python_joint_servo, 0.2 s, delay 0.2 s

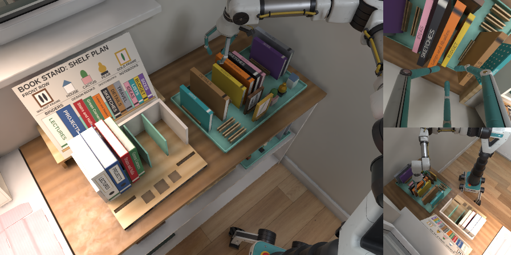R joints 107 82 -112 99 84 -75 -40, 532 -594 209, 18 -7 -98, 52 85 4, 44, tips 0 -29 200, 25 14 200, -25 14 199. Torso joints 404. Base. Camera 350 214 1007, 18 -49 -85, -94 -34 0
arm.servo_j([1.871, 1.423, -1.952, 1.730, 1.467, -1.315, -0.701])
arm.gripper.move(0.044)
arm.move_thumb(0.000, -0.029, 0.200)
arm.move_index(0.025, 0.014, 0.200)
arm.move_middle(-0.025, 0.014, 0.199)
torso.move(0.404)
base.move(0.000, 0.000, 0.000)

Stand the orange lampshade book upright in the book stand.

arm.servo_j([1.827, 1.401, -1.953, 1.602, 1.496, -1.304, -0.834])
